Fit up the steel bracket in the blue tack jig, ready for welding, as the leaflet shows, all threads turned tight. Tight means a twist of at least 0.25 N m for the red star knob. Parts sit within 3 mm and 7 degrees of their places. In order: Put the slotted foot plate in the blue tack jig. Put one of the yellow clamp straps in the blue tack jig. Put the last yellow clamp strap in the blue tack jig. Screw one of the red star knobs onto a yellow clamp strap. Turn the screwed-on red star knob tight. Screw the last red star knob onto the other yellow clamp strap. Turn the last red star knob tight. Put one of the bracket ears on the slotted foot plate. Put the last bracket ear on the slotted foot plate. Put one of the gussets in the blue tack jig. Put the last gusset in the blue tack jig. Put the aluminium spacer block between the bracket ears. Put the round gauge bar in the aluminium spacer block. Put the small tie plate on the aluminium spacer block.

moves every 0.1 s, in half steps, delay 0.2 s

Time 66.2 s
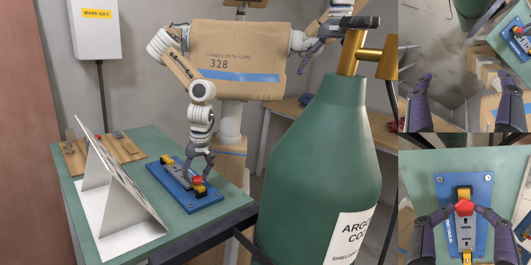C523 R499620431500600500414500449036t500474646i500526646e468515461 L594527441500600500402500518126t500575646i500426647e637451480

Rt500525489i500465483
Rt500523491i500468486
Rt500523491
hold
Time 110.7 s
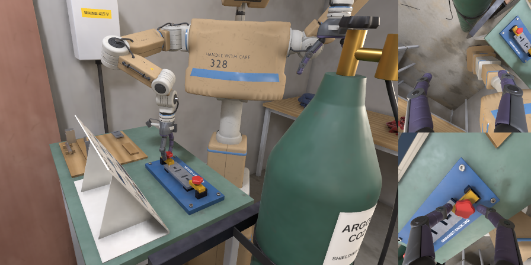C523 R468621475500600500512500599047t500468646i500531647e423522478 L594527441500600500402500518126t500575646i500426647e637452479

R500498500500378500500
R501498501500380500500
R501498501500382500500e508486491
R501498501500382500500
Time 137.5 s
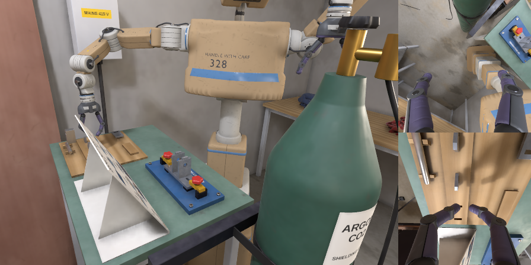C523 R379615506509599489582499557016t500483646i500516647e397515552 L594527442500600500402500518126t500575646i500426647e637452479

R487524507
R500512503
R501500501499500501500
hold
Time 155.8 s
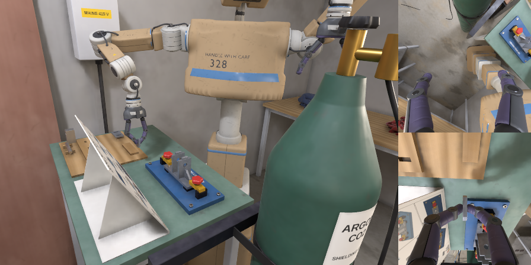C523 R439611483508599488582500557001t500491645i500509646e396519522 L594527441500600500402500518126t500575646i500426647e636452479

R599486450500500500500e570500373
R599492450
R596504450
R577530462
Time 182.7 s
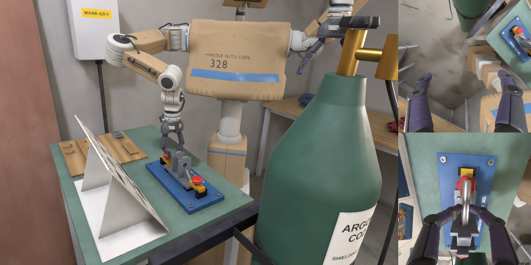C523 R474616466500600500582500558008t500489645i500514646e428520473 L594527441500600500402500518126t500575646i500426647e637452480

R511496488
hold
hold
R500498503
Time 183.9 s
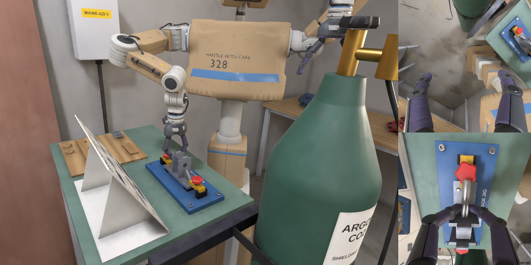C523 R478616462500600500582500558016t500485646i500517646e432520471 L594527441500600500402500518126t500575646i500426647e637452480

R463498553t500498500
R454498555
R449498537
R459498511500500500500
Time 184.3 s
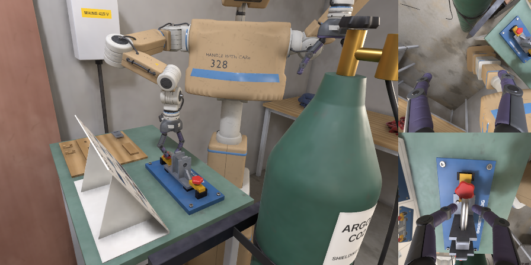C523 R472616471500600500582500558028t500477646i500522647e427521475 L594527441500600500402500518126t500575646i500426647e637452480

R480498489
R499498480
R511498477
R518496475e521492481
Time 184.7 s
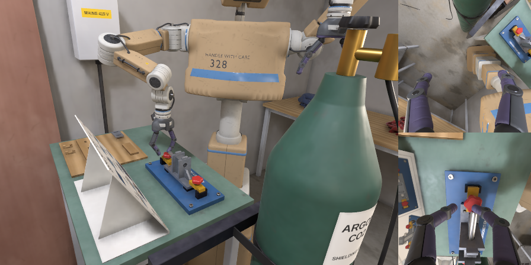C523 R465616472500600500582500558028t500477646i500522647e419520480 L594527441500600500402500518126t500575646i500426647e637452480

R520496473
R520498475
R519498480
R512498487
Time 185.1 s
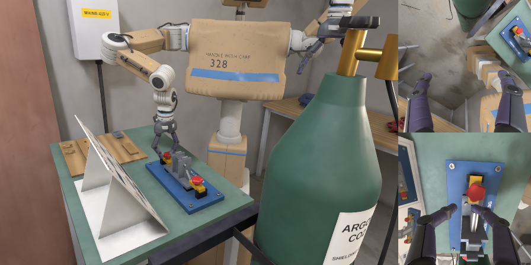C523 R468616466500600500582500558027t500477646i500522646e423519477 L594527441500600500402500518126t500575646i500426647e637451479

R505498494
hold
hold
R497496506
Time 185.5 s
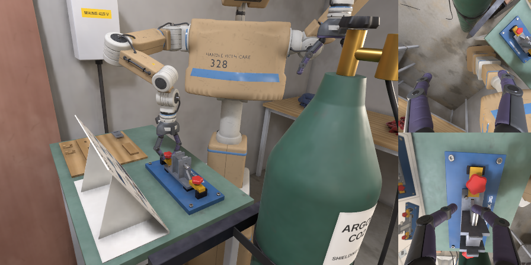C523 R470616463500600500582500558027t500477646i500522646e426519475 L594527441500600500402500518126t500575646i500426647e637451480

R495492509
R496482507
R496472507
R485462516
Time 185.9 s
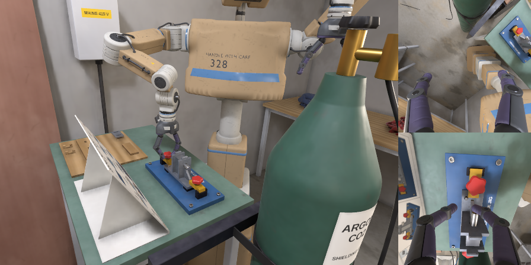C523 R470615464500600500582500558027t500477646i500522646e425519475 L594527441500600500402500518126t500575646i500426647e637451480

R468458531t500494500i500506500
R446474551t500487500i500513500
R428498567t500489500
R422510574
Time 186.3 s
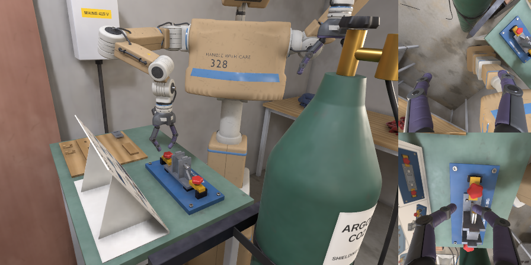C523 R465608468500600499582500558034t500474646i500525647e421514478 L594527441500600500402500518126t500575646i500426647e637451480

R422512574e431500591
R420512576e437500605
R423510576
R426510576
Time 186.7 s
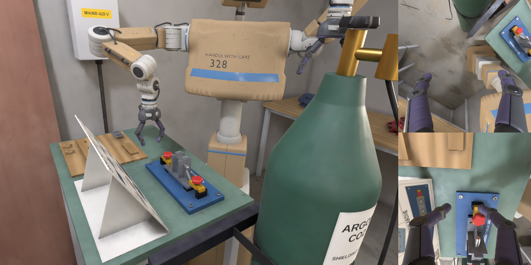C523 R448610484501600499582500558052t500465646i500534647e406515496 L594527441500600500402500518126t500575646i500426647e637452480

R427510577
R427510583
R430510583
R433510583
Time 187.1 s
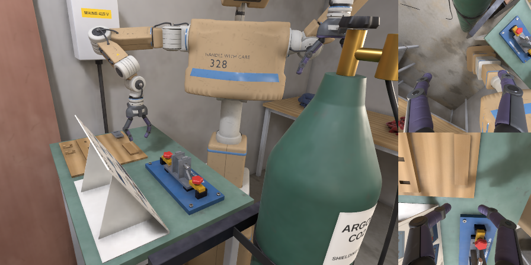C523 R432613500501600500582500558053t500465646i500534647e395515524 L594527441500600500402500518126t500575646i500426647e637452479

R436510583
R436510585e536492619
R439510585e543494603
R439510588e545490592
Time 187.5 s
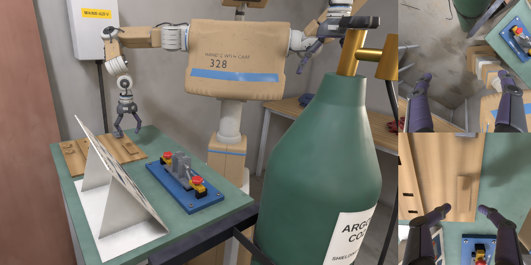C523 R417616518501600500582500558053t500465646i500534647e397514555 L594527441500600500402500518126t500575646i500426647e636452479

R439510588e545490575
R439510588
R440512587
R450518574
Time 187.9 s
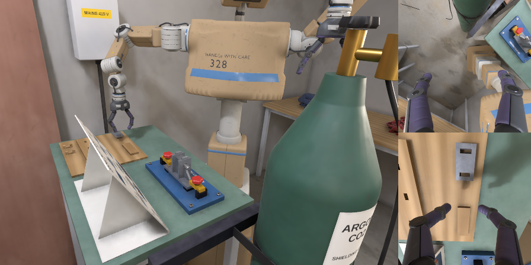C523 R403619537501600500582500558053t500465646i500534647e407512575 L594527441500600500402500518126t500575646i500426647e636452479

R459526558501502501500
R477528533
R495524511e500516500
R501512501
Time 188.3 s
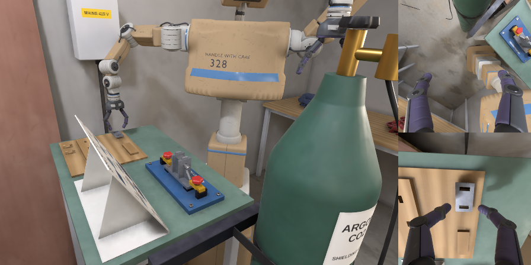C523 R392624551501600500582499557053t500465646i500535647e411511580 L594527442500600500402500518126t500575646i500426647e636452479

hold
hold
hold
hold
hold
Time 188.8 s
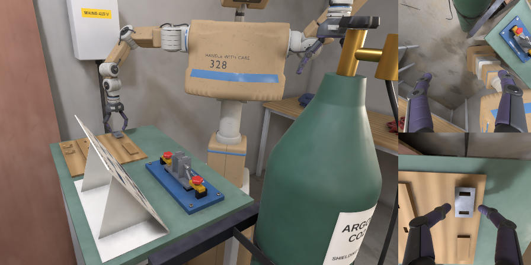C523 R392627551500600500582499557053t500465646i500535647e410514580 L594527441500600500402500518126t500575646i500426647e636452480

R503498500
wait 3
R501508501499500501500
R501518501
R501522501
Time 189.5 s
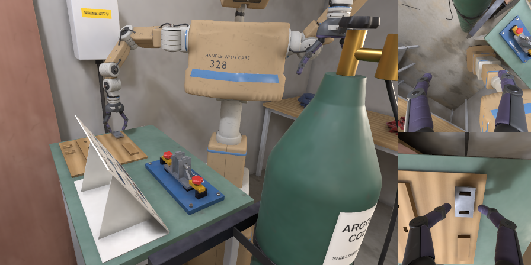C523 R392627551500600500582500557053t500465646i500535647e410514580 L594527441500600500402500518126t500575646i500426647e636452479

R503520500t500505500i500495500
R503512500
R503504503t500505500i500495500
R503500503t500505500i500495500
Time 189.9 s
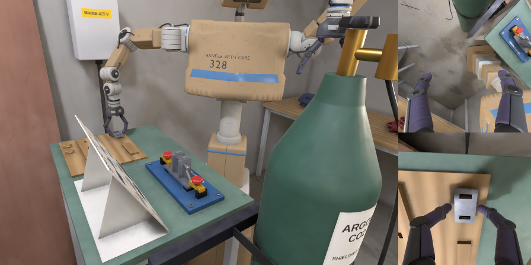C523 R392632551500600500582500557048t500468646i500532647e409516578 L594527441500600500402500518126t500575646i500426647e636452479

Rt500505500i500495500
R501500501t500501500i500499500
Rt500512496i500482495
Rt500523492i500467487
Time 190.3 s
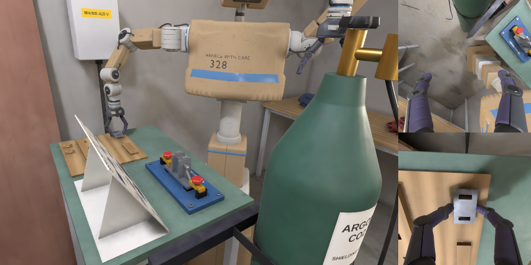C523 R392633551500600500582500557041t500472646i500529647e409517578 L594527441500600500402500518126t500575646i500426647e636452479

R501494501t500530487i500457479
R503482500
R506470497t500530487i500457479
R519460480
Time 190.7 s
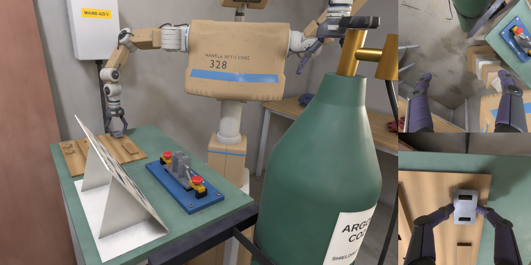C523 R392633551500600500582500557037t500474645i500528646e409517578 L594527441500600500402500518126t500575646i500426647e636452479

R534452458
R550458432e490492488
R558470418e476506467
R562474410e467512450
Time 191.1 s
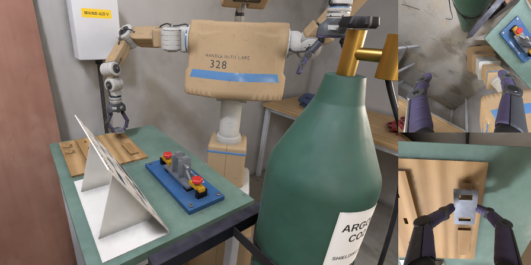C523 R397624545500600500582500557037t500474645i500528646e409513579 L594527442500600500402500518126t500575646i500426647e636452480

R565474410e460508432
R564474412e453498409
R567476412
R570476412
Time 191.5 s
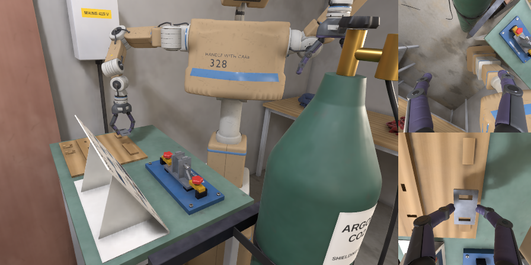C523 R410619525499600500582501557037t500474645i500528646e403514569 L594527441500600500402500518126t500575646i500426647e636451479

R571474413
R571474419
R574474419
R577474421
